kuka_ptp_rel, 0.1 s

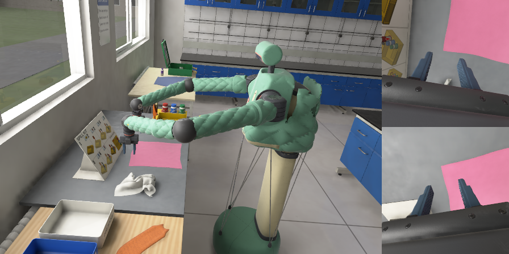R joints 78 30 -89 77 80 -82 -45, 917 -141 96, 0 0 -100, -100 -5 0, 50. L joints 85 33 -102 81 88 -74 -38, 902 166 96, 1 0 -100, -100 -6 -1, 50. Torso joints 761. Base. Camera 544 1641 978, -1 -91 -42, -100 -2 8

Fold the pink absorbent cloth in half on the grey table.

R: PTP_REL {A1 -0.91, A2 -0.21, A3 -0.09, A4 -0.63, A5 -0.57, A6 0.74, A7 -0.56}
L: PTP_REL {A1 -1.01, A2 -0.23, A3 -0.04, A4 -0.55, A5 -0.64, A6 0.70, A7 -0.12}
